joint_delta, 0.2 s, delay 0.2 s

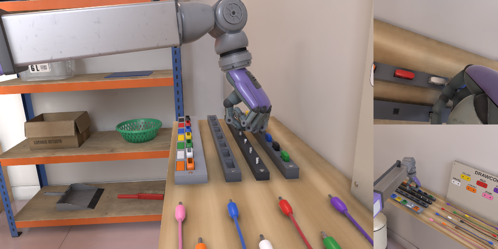R joints -29 94 247 -11 -85 44, 712 352 20, -38 7 -92, 89 -25 -39, 0, tips 18 40 104, 20 52 102, 7 33 78, -8 30 70, -17 31 63. Torso joints 501. Base. Camera 740 -242 212, -22 94 -28, 98 21 -5

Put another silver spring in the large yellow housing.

R499510494501490494500t500503499i500498499m500500500r500500499l501500501 B500500500
